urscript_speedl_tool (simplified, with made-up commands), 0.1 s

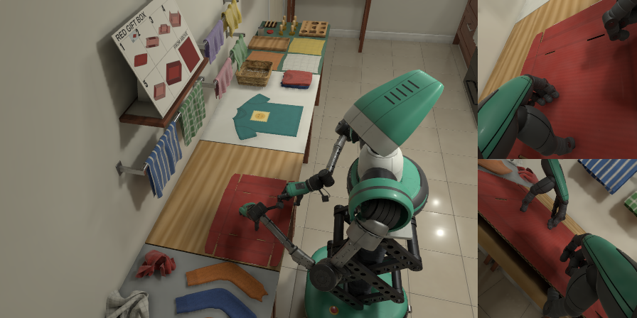R 143 1288 1062, -40 92 -2, -91 -40 -7, 28, tips 16 17 107, 16 76 108, 6 44 74, -10 40 66, -21 39 60. L -9 1285 974, -1 100 1, 30 1 -95, 70, tips 15 -5 124, 20 -90 125, 4 -90 124, -12 -92 122, -28 -93 108. Base. Camera 1303, -4 68 73, 100 6 0

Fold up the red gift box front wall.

right: speedl(in_tool([-0.003, 0.013, -0.004, 0.08, 0.01, 0.01]), a=5)
right: rq_move(192)
right: set_thumb([-0.003, 0.010, -0.007])
right: set_index([0.000, 0.000, 0.000])
right: set_middle([0.000, 0.000, 0.000])
right: set_ring([0.000, 0.000, 0.000])
right: set_little([0.000, 0.000, 0.000])
left: speedl(in_tool([0.000, -0.001, -0.005, 0.00, 0.00, 0.00]), a=5)
left: rq_move(68)
left: set_thumb([0.000, 0.000, 0.000])
left: set_index([0.000, 0.000, 0.000])
left: set_middle([0.000, 0.000, 0.000])
left: set_ring([0.000, 0.000, 0.000])
left: set_little([0.000, 0.000, 0.000])
set_base([0.000, 0.000, 0.00])
